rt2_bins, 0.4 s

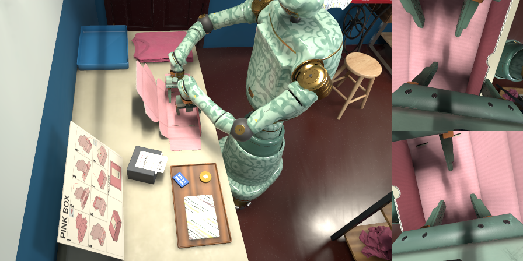R 480 -104 18, 5 38 -92, 99 -11 0, 60. L 442 -12 26, -14 -17 -98, -98 14 11, 90. Base. Camera 745 896 1123, -22 -57 -79, -97 24 10

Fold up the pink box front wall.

0 128 128 128 128 128 128 115 128 128 122 128 128 128 46 128 128 128
